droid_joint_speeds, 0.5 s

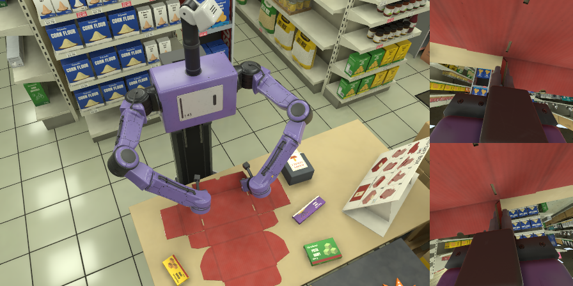R joints 92 28 54 93 -25 -91 78, 347 -120 848, -65 4 -76, -6 -100 0, 7. L joints 90 25 56 88 -24 -98 76, 361 125 848, -65 4 -76, -5 -100 0, 7. Torso joints 795. Base. Camera 1141 -296 2181, -60 21 -77, 35 94 -1

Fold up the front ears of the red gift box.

[-0.25, -0.32, -0.05, -0.73, 0.67, -0.67, -0.04, 1.00, -0.24, -0.38, -0.12, -0.80, 0.72, -0.70, 0.00, 0.99, -0.002, 0.000, 0.000, 0.000]
